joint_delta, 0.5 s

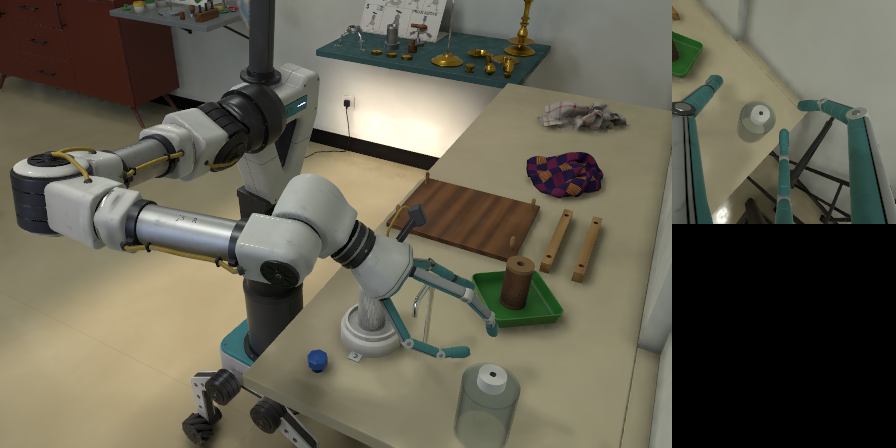R joints -20 103 28 100 -64 39 -108, 662 -343 244, 70 37 -61, 46 -89 0, 91, tips 0 -98 199, 24 15 199, -25 15 200. Torso joints 264. Camera 825 -939 806, -46 70 -55, 83 55 0

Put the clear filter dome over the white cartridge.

R448539436507424358609500i500500500m500500499
